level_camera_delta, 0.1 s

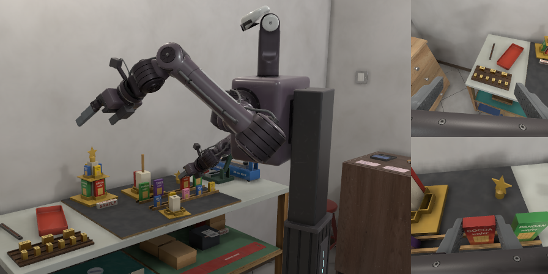R -87 567 1924, -55 56 62, 75 -1 67, 48. L -289 184 1142, -71 60 36, 52 11 85, 110. Base. Camera 653, 0 19 98, 100 -1 0

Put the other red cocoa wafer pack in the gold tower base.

R501500500500500500498 L500500500500500500500 B500500500
